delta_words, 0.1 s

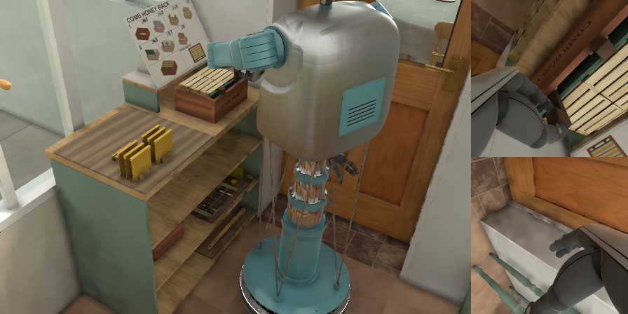R 506 1211 1573, 54 52 -66, 63 27 73, 96, tips 15 -12 123, 21 106 124, 4 106 125. L 43 846 1806, -74 12 66, -19 -98 -3, 9, tips 15 -30 124, 16 -64 125, 6 -45 63. Base. Camera 1822, 2 58 81, 100 -3 0

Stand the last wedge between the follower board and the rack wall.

L down 2 away 2 tipnear 1 ccw 1 tipleft 1 close 9t501488496i501511497m500500500 B500500500
